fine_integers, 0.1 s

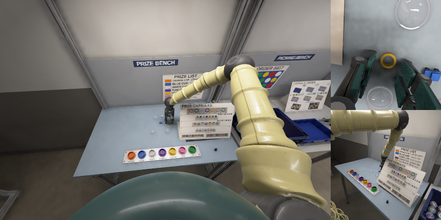R 755 -156 26, 0 0 -100, 25 97 0, 43. Base. Camera 130 -14 827, 69 -12 -71, -17 -99 0
75519,-15571,2614,-3938,-31122,44,4264,0,0,0

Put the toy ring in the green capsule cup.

75539,-15601,2584,-3802,-31137,40,2262,7,6,0
